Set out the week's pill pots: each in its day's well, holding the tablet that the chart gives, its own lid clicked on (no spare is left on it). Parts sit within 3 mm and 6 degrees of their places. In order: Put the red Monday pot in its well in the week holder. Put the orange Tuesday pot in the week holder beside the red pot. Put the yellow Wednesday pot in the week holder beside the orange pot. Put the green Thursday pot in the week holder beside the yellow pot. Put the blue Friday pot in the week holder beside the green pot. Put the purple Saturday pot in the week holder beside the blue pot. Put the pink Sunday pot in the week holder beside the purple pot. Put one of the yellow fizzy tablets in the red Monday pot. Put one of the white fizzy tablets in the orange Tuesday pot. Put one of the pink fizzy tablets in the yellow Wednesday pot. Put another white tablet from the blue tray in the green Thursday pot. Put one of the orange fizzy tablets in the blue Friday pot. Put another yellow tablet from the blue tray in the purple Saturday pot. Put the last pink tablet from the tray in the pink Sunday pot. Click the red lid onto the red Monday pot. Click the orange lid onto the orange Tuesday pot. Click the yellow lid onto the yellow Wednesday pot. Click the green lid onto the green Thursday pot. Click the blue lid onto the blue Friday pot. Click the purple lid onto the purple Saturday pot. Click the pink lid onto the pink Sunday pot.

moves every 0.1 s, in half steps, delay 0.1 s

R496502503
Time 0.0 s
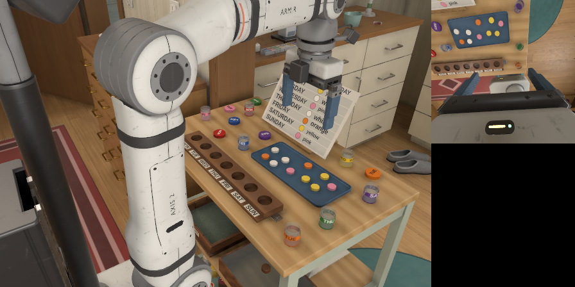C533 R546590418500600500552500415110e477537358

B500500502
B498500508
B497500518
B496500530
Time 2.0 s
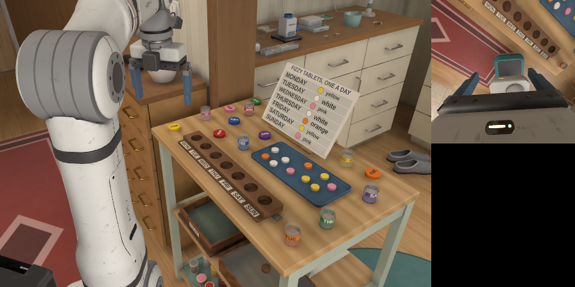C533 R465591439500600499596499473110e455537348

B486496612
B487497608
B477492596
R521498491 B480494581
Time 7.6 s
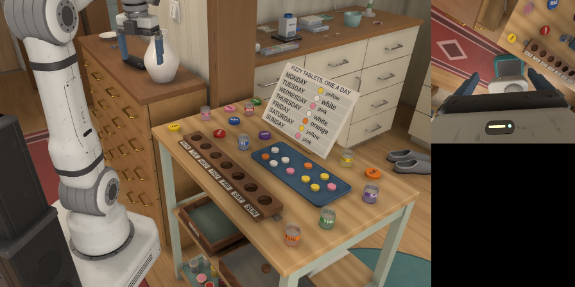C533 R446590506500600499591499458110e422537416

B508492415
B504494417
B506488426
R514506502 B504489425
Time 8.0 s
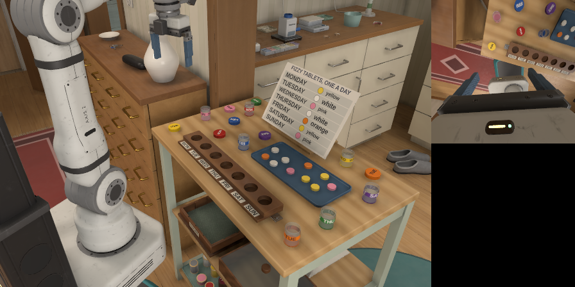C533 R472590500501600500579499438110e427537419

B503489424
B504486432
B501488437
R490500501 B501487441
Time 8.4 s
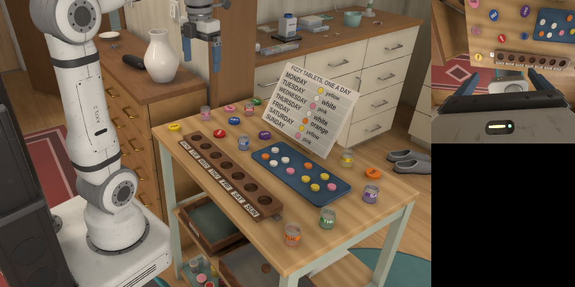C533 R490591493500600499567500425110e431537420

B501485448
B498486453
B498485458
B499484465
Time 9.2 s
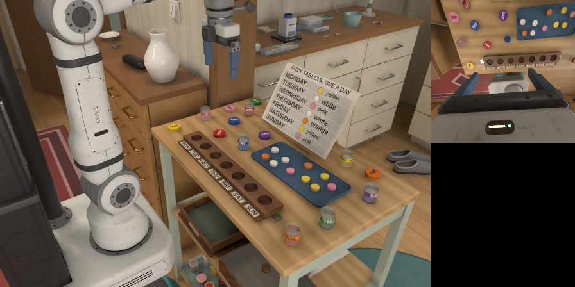C533 R503590483500600499554499416110e434537420

hold
hold
hold
R500500502 B500500500
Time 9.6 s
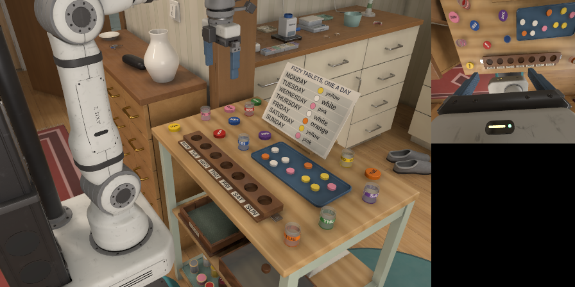C533 R502590483500600499555499416110e434537420

R503490510
R512482525500500500460
R522488553500500500460
R534506578500500500460
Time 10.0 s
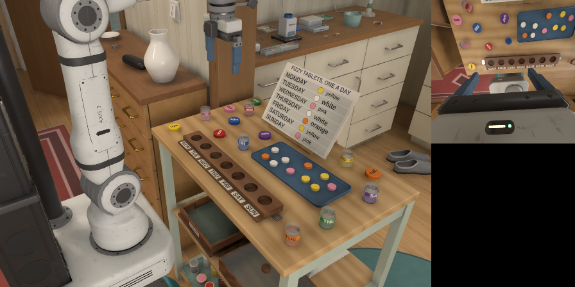C533 R504587486500600499555499416110e436537422

R539534587500500500460
R536558582502500500460
R531572574502500500462
R531580572
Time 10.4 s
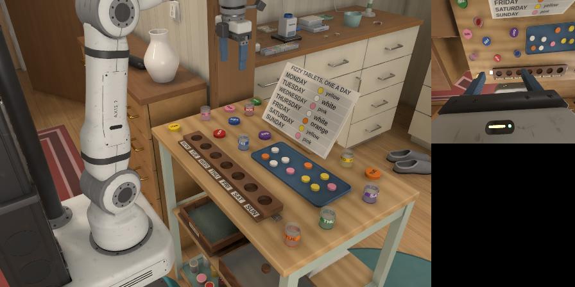C533 R512595504500600499555499416075e447539434

R531582570
R531582570
R531580570
R531580570
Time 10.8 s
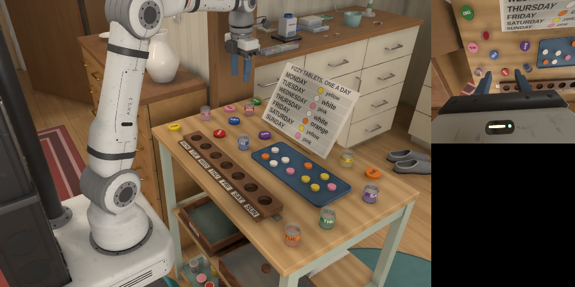C533 R518612519500600499555499416051e457544447

R530582568
R528582567
R525582561
R524576553
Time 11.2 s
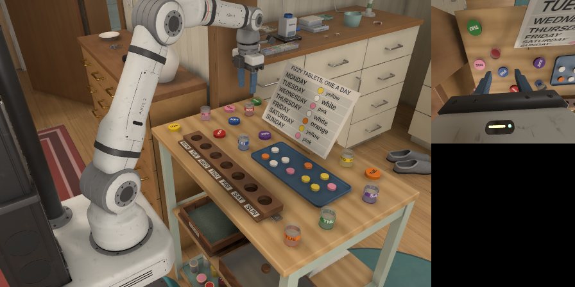C533 R525629534500600499555499416051e467552461

R517560536
R509540519
R503518506
R500506502
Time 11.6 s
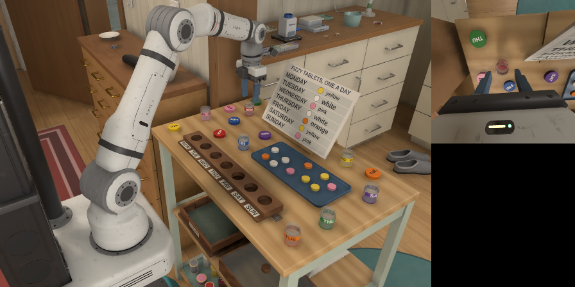C533 R528640540500600499555499416051e472559469

hold
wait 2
R498516498
R498530498
R498538500
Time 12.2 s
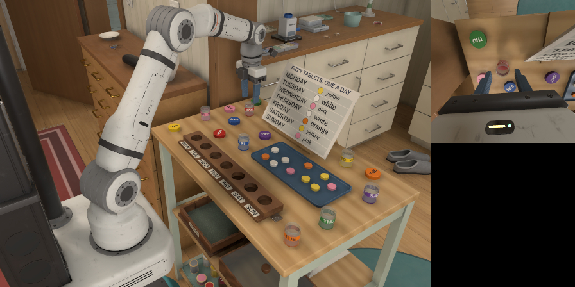C533 R528641540500600500555500416051e472559470

R500538500
R500532500
R500520500
hold
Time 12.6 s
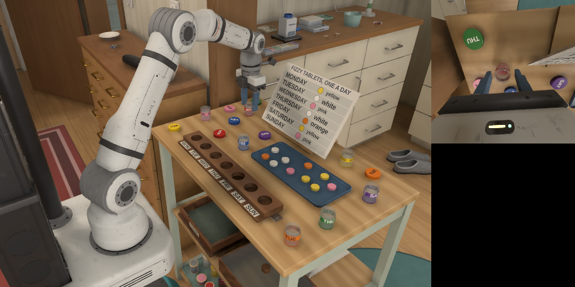C533 R528649540500600500555500416051e474560471

R498504500
R500502500500500500479
hold
hold
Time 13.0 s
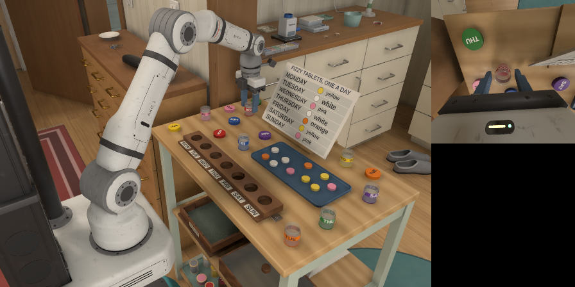C533 R528650540500600500555500416050e474560471

hold
hold
hold
hold
R500502500500500500494
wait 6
R500504500
hold
hold
R497492496
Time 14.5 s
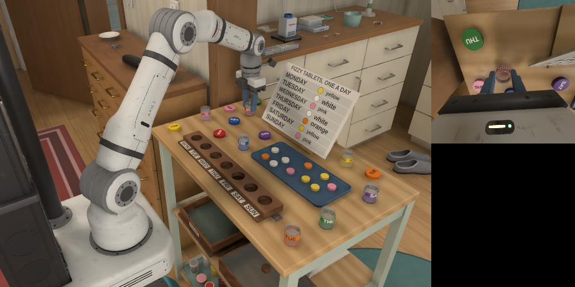C533 R528649540500600500555500416034e474561471

R493478491
R474464472
R454458452
R440456436
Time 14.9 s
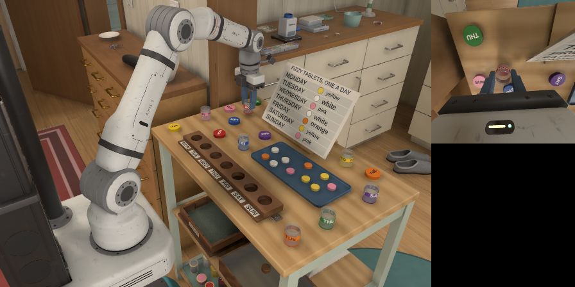C533 R525645538500600500555500416034e471557468

R433460429
R433464429
R433470429
R430482425
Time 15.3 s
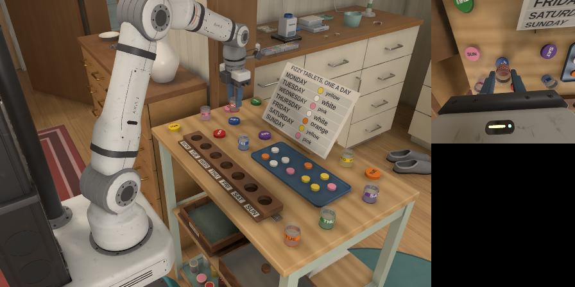C533 R512636524501600500555500416034e459546454

R428492422
R425506420
R426520422
R431530427
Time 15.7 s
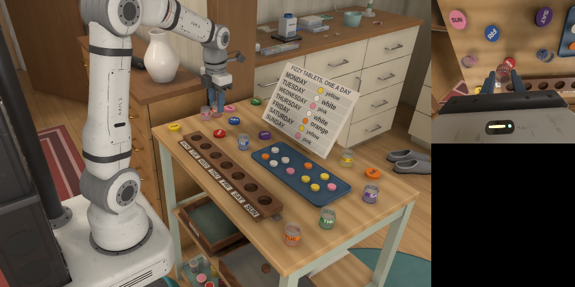C533 R497634507501600500555500416034e447539438

R440534434
R457532454
R476526473
R490518489
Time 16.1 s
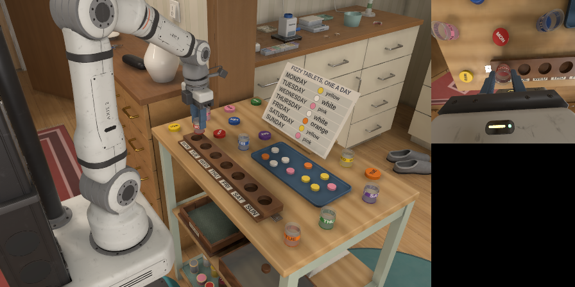C533 R484640494501600500555500416034e438537426

hold
hold
hold
R500508502
R500514502
